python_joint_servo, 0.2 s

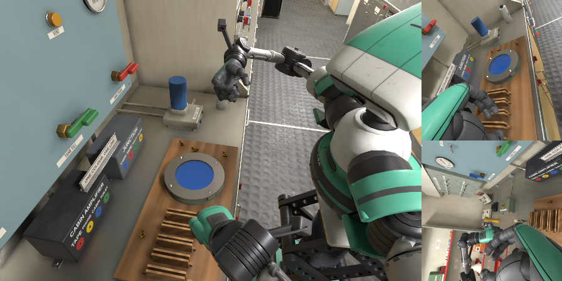R joints 80 69 -54 123 -27 44 -113, 360 -37 417, -51 84 20, 71 54 -45, 20, tips 15 29 125, 24 64 125, 6 64 126, -10 41 66, -22 39 59. L joints 83 93 -58 127 119 -71 -28, 364 254 220, 0 0 -100, -46 89 0, 25, tips 15 -27 124, 23 -67 126, 6 -68 125, -10 -40 66, -22 -39 59. Torso joints 257. Base. Camera 366 493 722, 8 -73 -68, -99 -14 4
right.servo_j([1.390, 1.202, -0.946, 2.141, -0.473, 0.767, -1.980])
right.gripper.move(0.020)
right.move_thumb(0.015, 0.029, 0.125)
right.move_index(0.024, 0.064, 0.125)
right.move_middle(0.006, 0.064, 0.126)
right.move_ring(-0.010, 0.041, 0.066)
right.move_little(-0.022, 0.039, 0.059)
left.servo_j([1.450, 1.624, -1.020, 2.215, 2.069, -1.241, -0.480])
left.gripper.move(0.025)
left.move_thumb(0.015, -0.027, 0.124)
left.move_index(0.023, -0.067, 0.126)
left.move_middle(0.006, -0.068, 0.125)
left.move_ring(-0.010, -0.040, 0.066)
left.move_little(-0.022, -0.039, 0.059)
torso.move(0.257)
base.move(0.000, 0.000, 0.000)

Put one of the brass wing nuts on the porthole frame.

right.servo_j([1.246, 1.186, -0.894, 2.136, -0.164, 0.559, -1.855])
right.move_thumb(0.015, 0.029, 0.124)
right.move_index(0.024, 0.065, 0.125)
right.move_middle(0.007, 0.064, 0.125)
right.move_little(-0.021, 0.039, 0.059)
left.servo_j([1.450, 1.623, -1.019, 2.215, 2.070, -1.241, -0.480])
left.move_index(0.024, -0.067, 0.125)
left.move_ring(-0.010, -0.041, 0.065)
left.move_little(-0.021, -0.039, 0.059)
